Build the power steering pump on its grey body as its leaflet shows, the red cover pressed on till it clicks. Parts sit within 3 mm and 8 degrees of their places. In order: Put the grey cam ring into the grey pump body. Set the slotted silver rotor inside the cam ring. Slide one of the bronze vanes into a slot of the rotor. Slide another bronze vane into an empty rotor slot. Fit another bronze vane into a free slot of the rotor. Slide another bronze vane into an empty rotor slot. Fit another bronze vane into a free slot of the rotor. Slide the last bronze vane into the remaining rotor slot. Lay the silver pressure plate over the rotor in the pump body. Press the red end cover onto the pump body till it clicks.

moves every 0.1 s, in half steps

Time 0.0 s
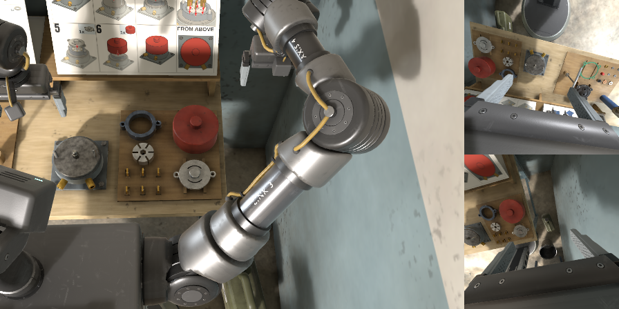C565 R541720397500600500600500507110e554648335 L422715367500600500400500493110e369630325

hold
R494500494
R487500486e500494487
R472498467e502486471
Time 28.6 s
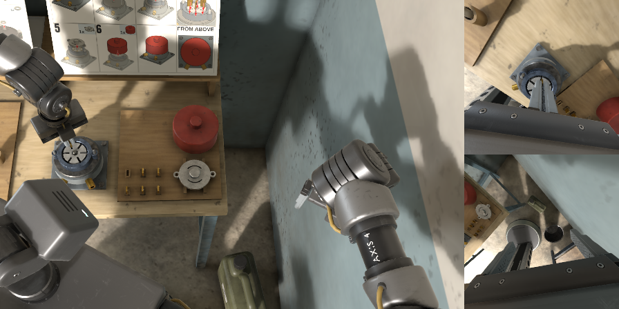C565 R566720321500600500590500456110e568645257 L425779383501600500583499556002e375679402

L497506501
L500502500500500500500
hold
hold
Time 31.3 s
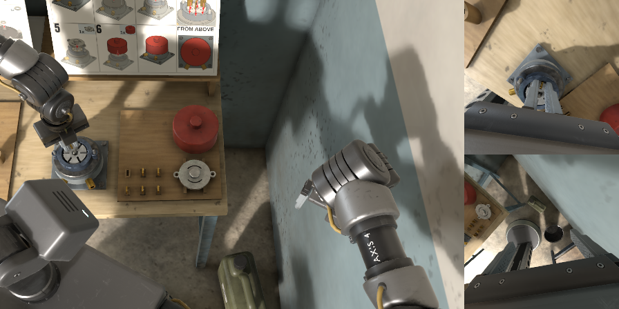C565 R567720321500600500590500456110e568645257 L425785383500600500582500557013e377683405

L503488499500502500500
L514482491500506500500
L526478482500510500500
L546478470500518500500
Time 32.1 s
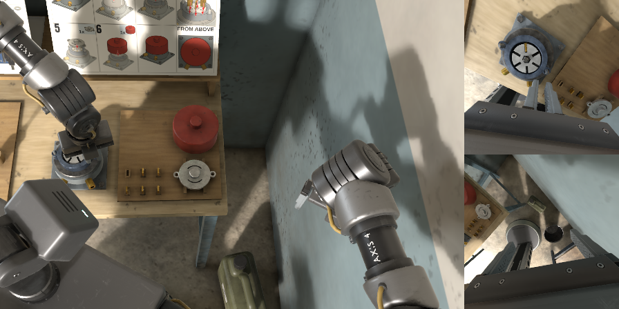C565 R567720321500600500590500456110e568645257 L443781372500600500594500534013e402678402

L578546451500536500503e616542487
L566548458498530499500e596542486
L555544466499524497500
L536532476501518498500
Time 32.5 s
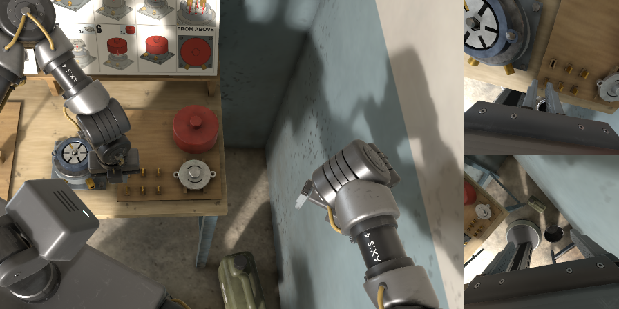C565 R567720321500600500590500456110e568645257 L457790364500600500599500514016e423686399

L522520484500512500500
L510508494
hold
hold
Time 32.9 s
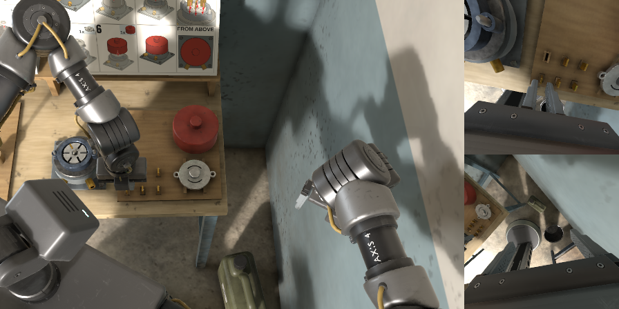C565 R567720321500600500590500456110e568645257 L461793361500600500600500507016e427689398

L499504502
L499510502
L499518502
L500522500
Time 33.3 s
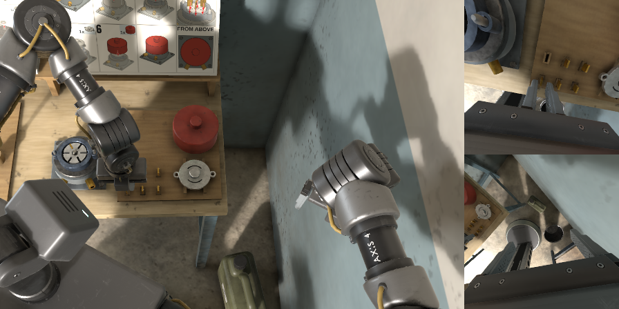C565 R567720321500600500590500456110e568645257 L461795361500600500600500507016e427691399

L500518500
L500512500
L500506500
hold
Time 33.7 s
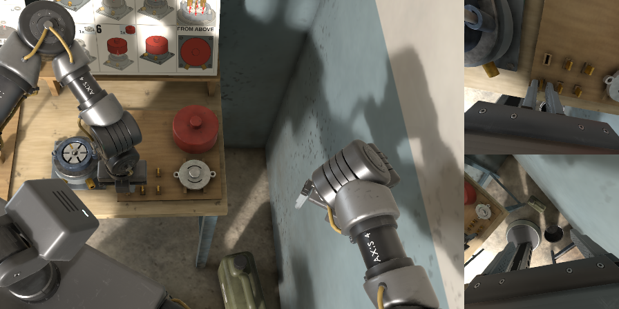C565 R567720321500600500590500456110e568645257 L461798361500600500600500507016e428694399

hold
L500500500501500498483
hold
hold
hold
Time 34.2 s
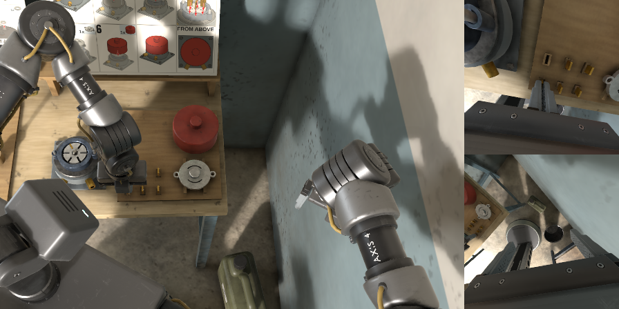C565 R567720321500600500590500456110e568645257 L461798361501600500600499507003e428694399

hold
hold
L500494500
L500486500
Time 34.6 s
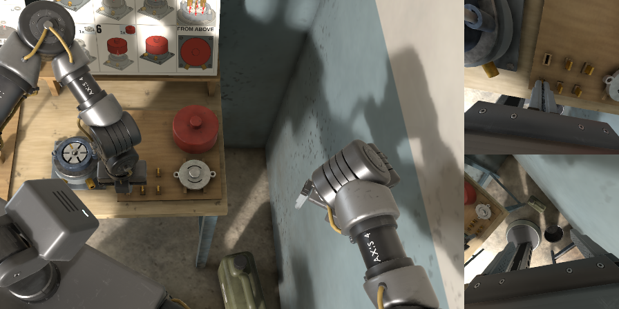C565 R567720321500600500590500456110e568645257 L461798361501600500600499507002e428693399

L497474501500498500500
L492458502500496500500
L477450508500490500500
L458450519499480502500
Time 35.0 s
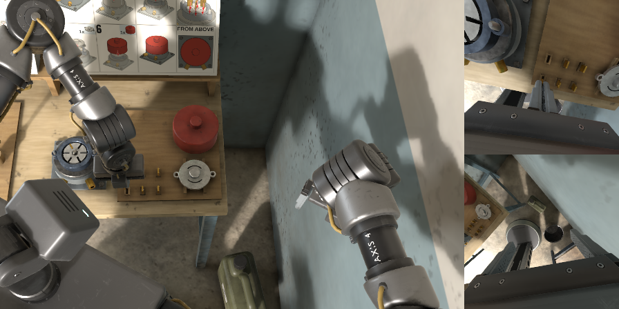C565 R567720321500600500590500456110e568645257 L459790362501600501599499511002e424686399

L440452527500470500500e422452510
L428452534500464500500e406454511
L423458534499462502500e400460510
L420462535499462502500e394468507
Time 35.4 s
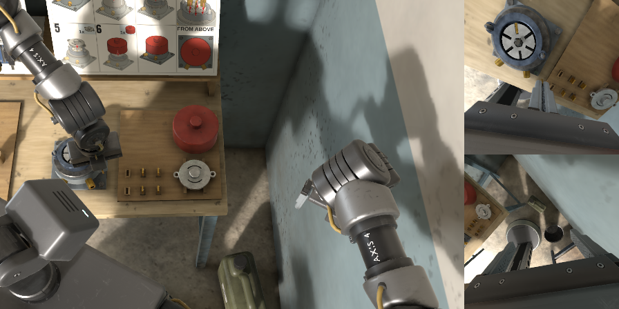C565 R566720321500600500590500456110e568645257 L445780368501600500594499535002e405677401

L427476531500466500500e402482505
L441496525500470500500e425498505
L461510518499478502500
L484514509499488502500
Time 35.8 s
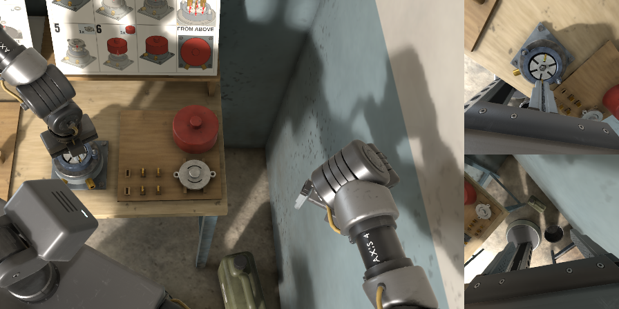C565 R566720321500600500590500456110e568645257 L432778374501600500584499554002e388676402

L496512503502494501500
L500506500
hold
hold
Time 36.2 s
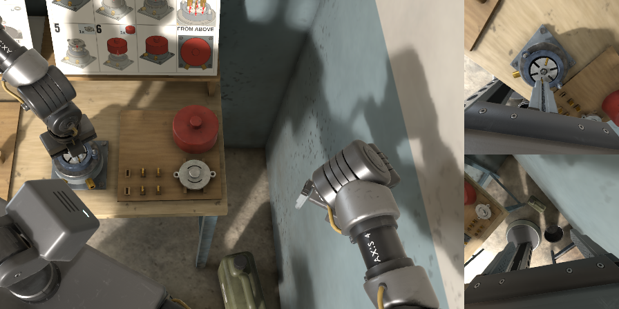C565 R567720321500600500590500456110e568645257 L431780374500600501582499557002e388677403

hold
L500502500
L500504500500502500500
L500504500
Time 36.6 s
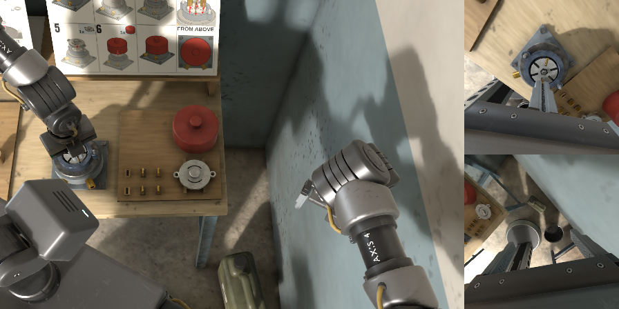C565 R566720321500600500590500456110e568645257 L431780374500600501583499556002e389678403

L500504500500502500500
L500504500
L500504500
L500504500
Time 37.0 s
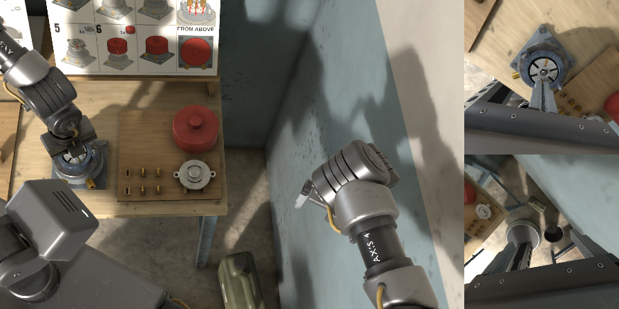C565 R566720321500600500590500456110e568645257 L431781374500600501583499555002e389678403

L500506500
L500506500
L498508499
L498510499
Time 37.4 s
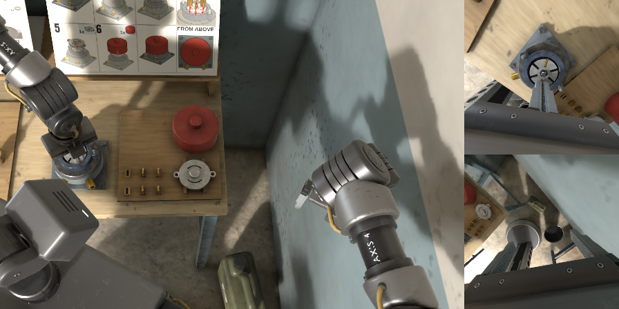C565 R566720321500600500590500456110e568645257 L431782374500600501583499555002e389680404

L500512500
L500510500
L500506500
L500504500500500500511
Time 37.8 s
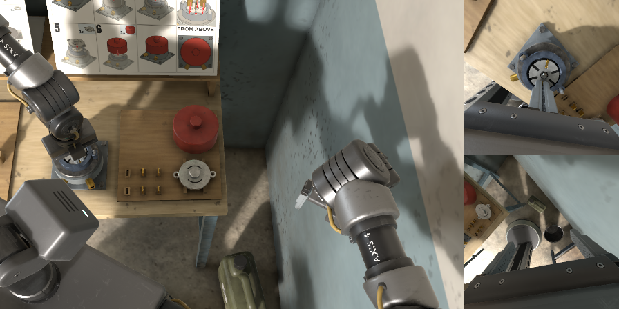C565 R567720321500600500590500456110e568645257 L431784374500600501583499555002e390682405

hold
hold
hold
hold
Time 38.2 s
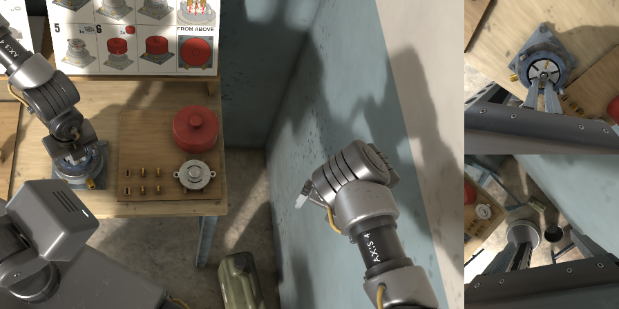C565 R567720321500600500590500456110e568645257 L431785374500600501583500555013e390682405

hold
hold
hold
hold
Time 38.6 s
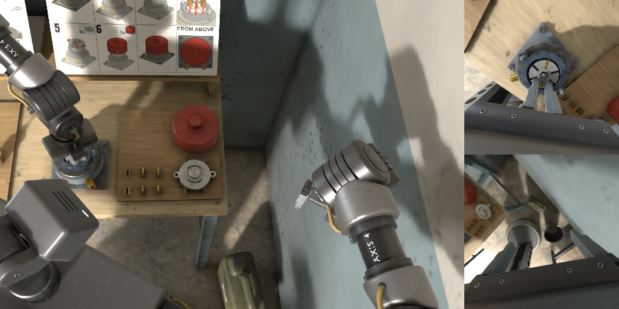C565 R567720321500600500590500456110e568645257 L431785374500600501583500555013e390682405

L500492500
L504484500500502500500
L521474500500508500500
L542470498500514500503
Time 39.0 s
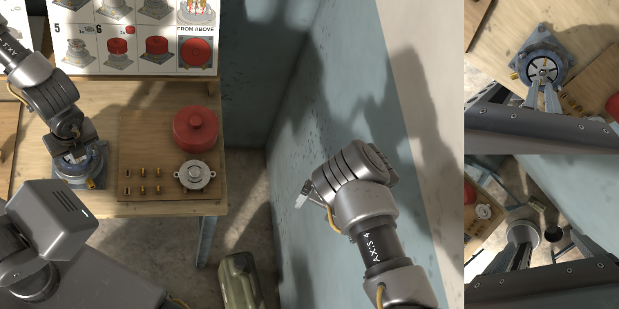C565 R566720321500600500590500456110e568645257 L432782374500600500584500554013e391679404

L571482499500524500500
L591504499498534499500e580500490
L600528499498538499500e594522494
L598544500500538500500
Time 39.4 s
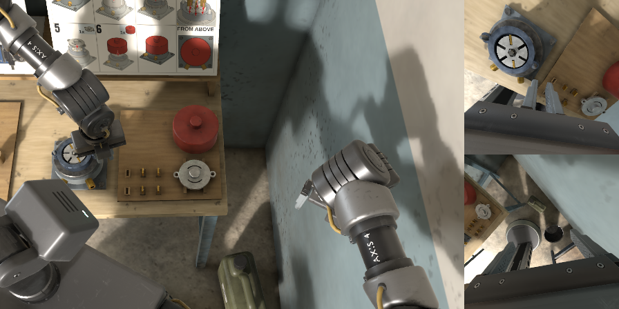C565 R567720321500600500590500456110e568645257 L451782374500600500594500533016e406679402

L591550499500536500500
L582550499500534500500
L562540499501526498500
L538526500501516498500
